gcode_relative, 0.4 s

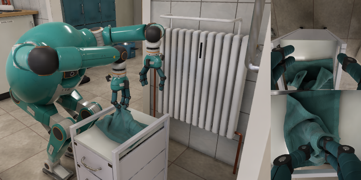R 518 -85 603, 0 -1 -100, 17 98 -1, 0, tips 0 -8 146, 12 4 147, -12 6 148. L 585 84 660, 0 0 -100, 98 -20 0, 79, tips 0 49 145, 12 -47 147, -12 -47 147. Camera 1043 -821 1076, -48 78 -40, 86 51 -2

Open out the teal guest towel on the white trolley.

T1 G91 G1 X-3.4 Y-42.7 Z46.4 A0.0 B0.0 C0.0 S0.5
T2 G91 G1 X-14.8 Y-35.5 Z-19.6 A0.0 B0.0 C1.9 S79.5
